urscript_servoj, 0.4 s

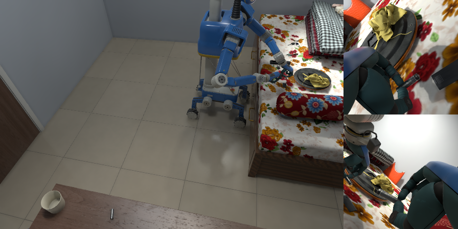R joints -15 62 -16 127 24 -10 26, 469 -222 130, 53 32 -79, 67 40 62, 0, tips 18 36 106, 19 56 108, 6 45 63. L joints 47 19 -64 92 13 -87 81, 550 -29 31, 0 0 -100, -99 -14 0, 0, tips 18 -35 106, 19 -55 108, 7 -44 63. Torso joints 373. Base. Camera 191 -1914 1429, -25 64 -73, 95 30 -6
servoj([-0.2673, 1.0739, -0.2782, 2.2214, 0.4235, -0.1691, 0.4491]) # right
rq_move(254) # right
set_thumb([0.018, 0.036, 0.106]) # right
set_index([0.019, 0.056, 0.108]) # right
set_middle([0.006, 0.045, 0.063]) # right
servoj([0.8126, 0.3382, -1.1183, 1.6142, 0.2317, -1.5103, 1.4150]) # left
rq_move(255) # left
set_thumb([0.018, -0.035, 0.106]) # left
set_index([0.019, -0.055, 0.108]) # left
set_middle([0.007, -0.044, 0.063]) # left
set_torso([0.373])
set_base([0.000, 0.000, 0.0000])

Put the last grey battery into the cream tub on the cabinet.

servoj([-0.2669, 1.0728, -0.2798, 2.2194, 0.4228, -0.1679, 0.4484]) # right
rq_move(255) # right
set_thumb([0.018, 0.040, 0.104]) # right
set_index([0.019, 0.052, 0.105]) # right
servoj([0.8406, 0.3521, -1.1074, 1.6525, 0.2641, -1.5504, 1.4139]) # left
set_thumb([0.018, -0.040, 0.104]) # left
set_index([0.020, -0.049, 0.105]) # left
